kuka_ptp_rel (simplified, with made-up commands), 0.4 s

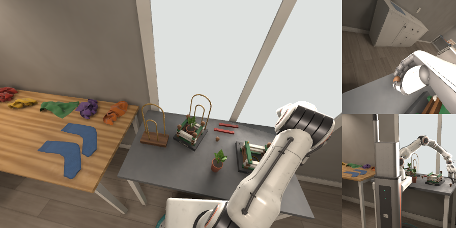R joints 41 52 73 -62 87 100, 451 -519 36, -1 0 -100, -87 -50 0, 17, tips 22 47 177, 34 84 178, 9 87 178, -14 57 84, -30 58 75. Torso joints 502. Base. Camera 23 158 792, 71 3 -70, 4 -100 0

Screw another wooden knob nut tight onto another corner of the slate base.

PTP_REL {A1 -1.56, A2 -12.86, A3 14.20, A4 -0.99, A5 -8.35, A6 -3.68}
GRIP(2.3)
SET_thumb({thumb_x -1.2, thumb_y 0.9, thumb_z -0.4})
SET_index({index_x -1.0, index_y -1.0, index_z -0.5})
SET_middle({middle_x -0.7, middle_y -1.5, middle_z -0.3})
SET_ring({ring_x -0.5, ring_y 2.3, ring_z -3.5})
SET_little({little_x -1.0, little_y 1.8, little_z -2.3})
